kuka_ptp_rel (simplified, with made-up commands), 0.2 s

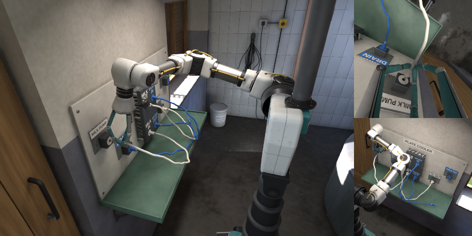R joints 104 7 -85 90 94 -89 -9, 583 162 275, 17 12 -98, -7 99 11, 3, tips 0 -12 198, 4 6 198, 0 6 194. Torso joints 374. Base. Camera 99 709 782, 35 -79 -50, -92 -38 -4

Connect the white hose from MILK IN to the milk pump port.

PTP_REL {A1 0.87, A2 -0.81, A3 -0.79, A4 -2.50, A5 1.05, A6 0.33, A7 -1.66}
GRIP(70.4)
SET_torso({t1 -2.0})
